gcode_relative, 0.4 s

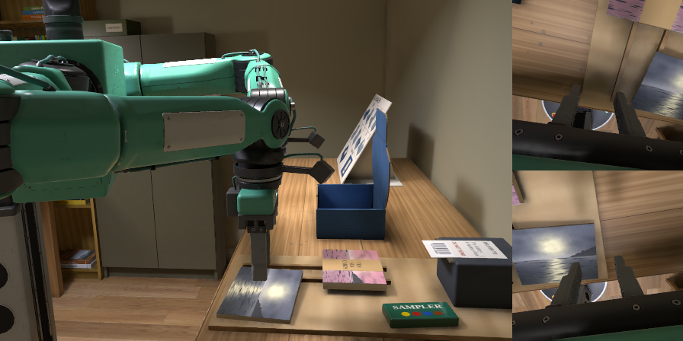R 379 -415 105, 0 0 -100, -26 -97 0, 43. L 439 -177 105, 1 0 -100, -25 -97 0, 44. Base. Camera 276 -1072 392, 15 97 -21, 99 -16 -3

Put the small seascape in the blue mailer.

T1 G91 G1 X0.0 Y0.0 Z0.0 A0.0 B0.0 C0.2 S43.4
M100 (base) 1.0 10.0 -5.9
